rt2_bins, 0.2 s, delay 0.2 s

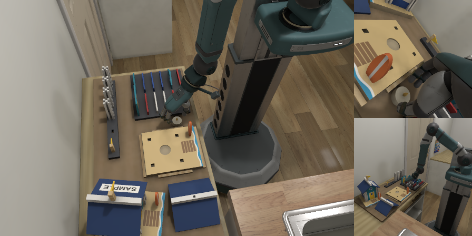R 190 -432 920, -3 4 -100, 28 -96 -5, 44, tips 15 18 124, 21 76 125, 4 76 126. Base. Camera 733 -542 1741, -54 11 -83, 19 98 1

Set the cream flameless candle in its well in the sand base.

0 128 128 121 128 128 128 139 128 128 128 128 128 128 128 128 128 128 128 128
